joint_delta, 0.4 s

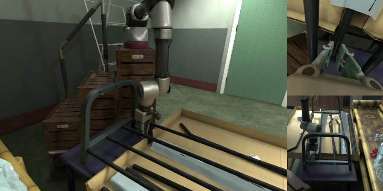R joints 82 79 97 -9 15 -28, 244 -543 30, -6 18 -98, -71 -70 -8, 18. Camera 151 -1261 506, 13 93 -36, 99 -13 2

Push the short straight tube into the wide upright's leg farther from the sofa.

R493501485513514494482
